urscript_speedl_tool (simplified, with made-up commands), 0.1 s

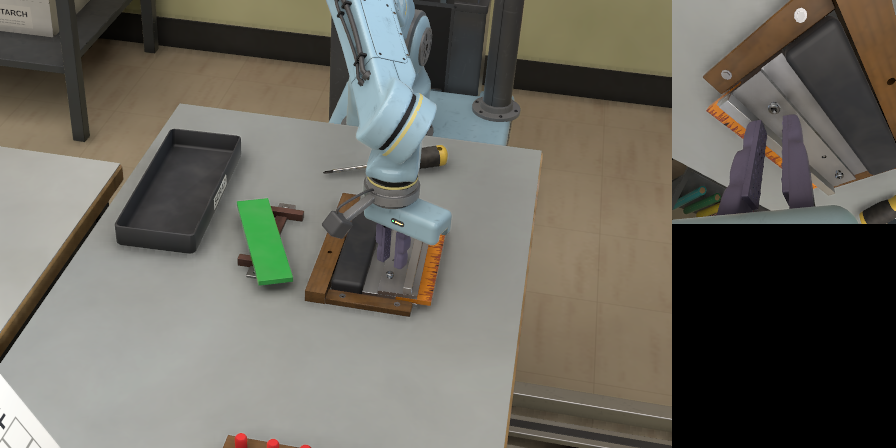R 88 850 1155, 0 100 0, -82 0 58, 15. Camera 903, 1 57 82, 100 -3 0

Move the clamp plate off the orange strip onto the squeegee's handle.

speedl(in_tool([-0.054, -0.002, 0.001, 0.00, 0.00, 1.83]), a=5)
rq_move(161)
